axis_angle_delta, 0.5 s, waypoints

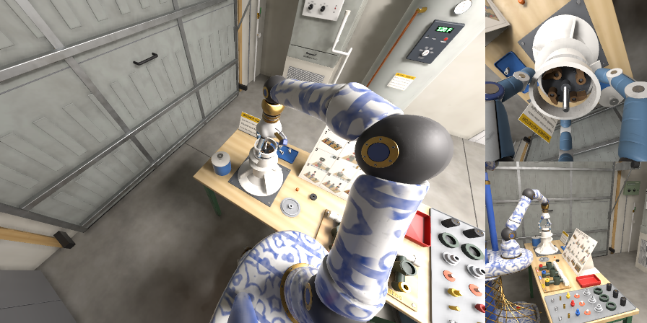R 415 345 969, 0 1 -100, -48 88 0, 91, tips 0 -55 147, 46 26 146, -46 26 147. Base. Camera 1 190 1484, 48 31 -82, 54 -84 0

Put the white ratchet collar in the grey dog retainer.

position: -0.4 -1.9 6.6; rotation: -0.57 0.80 0.20 0.1; gripper: 7.6; thumb: 0.0 0.4 0.0; index: -0.9 -0.4 -0.1; middle: 0.9 -0.4 0.0
base: 0.0 0.0 0.0
